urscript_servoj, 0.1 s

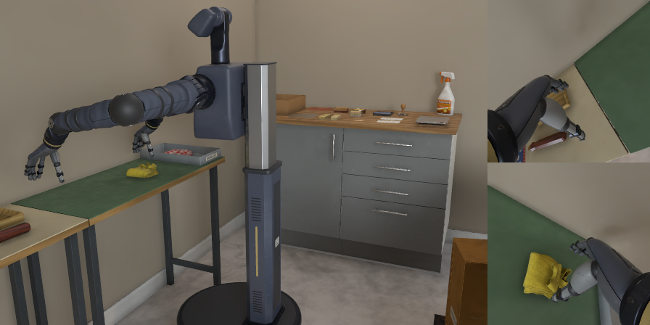R joints 68 33 -87 117 33 -98 100, 494 -103 104, 0 0 -100, 95 -32 0, 96, tips 15 -12 123, 21 105 124, 4 106 125, -13 106 121, -28 102 104. L joints 44 89 -56 104 78 -43 14, 493 469 144, -1 0 -100, -99 10 1, 96, tips 15 12 123, 21 -106 124, 4 -106 126, -13 -107 121, -28 -105 102. Torso joints 710. Base. Camera -706 1667 585, 36 -90 -25, -93 -37 -2
servoj([1.1910, 0.5810, -1.5204, 2.0494, 0.5800, -1.7059, 1.7393]) # right
rq_move(0) # right
set_thumb([0.015, -0.012, 0.123]) # right
set_index([0.021, 0.105, 0.124]) # right
set_middle([0.004, 0.106, 0.125]) # right
set_ring([-0.013, 0.106, 0.121]) # right
set_little([-0.028, 0.102, 0.104]) # right
servoj([0.7638, 1.5569, -0.9705, 1.8216, 1.3597, -0.7456, 0.2422]) # left
rq_move(0) # left
set_thumb([0.015, 0.012, 0.123]) # left
set_index([0.021, -0.106, 0.124]) # left
set_middle([0.004, -0.106, 0.126]) # left
set_ring([-0.013, -0.107, 0.121]) # left
set_little([-0.028, -0.105, 0.102]) # left
set_torso([0.710])
set_base([0.000, 0.000, 0.0000])

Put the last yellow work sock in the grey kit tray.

servoj([1.1586, 0.5316, -1.5499, 2.0121, 0.5384, -1.6987, 1.7722]) # right
set_index([0.021, 0.106, 0.124]) # right
set_ring([-0.013, 0.107, 0.121]) # right
set_little([-0.029, 0.105, 0.102]) # right
set_thumb([0.015, 0.012, 0.124]) # left
set_middle([0.004, -0.107, 0.126]) # left
set_base([0.000, 0.000, -0.0002])
